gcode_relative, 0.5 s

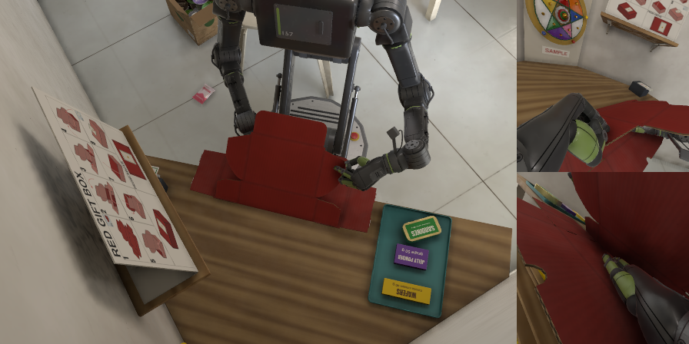R 434 -23 788, 34 27 -90, 77 48 43, 29, tips 56 104 74, 27 143 98, 4 153 103, -18 145 97, -40 122 86. L 413 173 957, -23 -82 -52, -94 32 -10, 0, tips 21 -44 80, 17 -48 125, 6 -44 75, -10 -40 66, -22 -39 60. Base. Camera 1025 225 2315, -37 -19 -91, -25 96 -9

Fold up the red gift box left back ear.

T1 G91 G1 X-0.2 Y-0.2 Z0.1 A0.0 B0.0 C0.0 S25.8
T1 M100 (index) 0.1 0.7 -1.2
T1 M100 (middle) 0.0 5.0 -5.0
T1 M100 (little) 0.8 -1.1 1.9
T2 G91 G1 X57.4 Y-0.9 Z49.2 A-4.5 B10.2 C10.7 S0.0
